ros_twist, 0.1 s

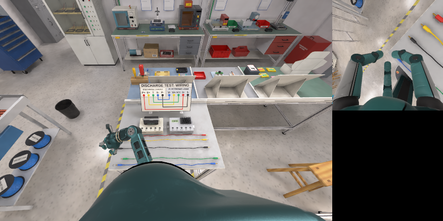R 438 255 184, 5 54 -84, -9 -84 -54, 24, tips 0 -21 153, 17 10 152, -17 10 152. Base. Camera 101 -19 898, 59 -15 -79, -25 -97 0

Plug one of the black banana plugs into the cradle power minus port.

twist: {linear: {x: 0.000, y: 0.000, z: 0.000}, angular: {x: 0.00, y: 0.00, z: 0.00}}
gripper: {position: 0.024}
thumb: {thumb_x: 0.000, thumb_y: 0.000, thumb_z: 0.000}
index: {index_x: 0.000, index_y: 0.000, index_z: 0.000}
middle: {middle_x: 0.000, middle_y: 0.000, middle_z: 0.000}
cmd_vel: {linear: {x: 0.000, y: 0.000}, angular: {z: -0.40}}
